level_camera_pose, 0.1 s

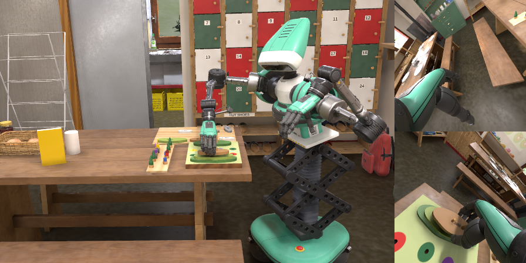R 52 619 1753, 0 100 0, -2 0 -100, 45, tips 15 15 124, 22 76 125, 4 74 125, -13 73 122, -27 71 109. L 334 408 1322, 1 100 0, 95 -1 30, 96, tips 15 12 123, 21 -106 124, 4 -106 125, -13 -107 122, -28 -104 102. Base. Camera 693, -1 29 96, 100 3 0
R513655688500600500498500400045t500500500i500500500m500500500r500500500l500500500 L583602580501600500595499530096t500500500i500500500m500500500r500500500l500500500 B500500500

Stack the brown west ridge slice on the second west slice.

R513657688500600500497500400030t500523495i500486497m500494499r501497499
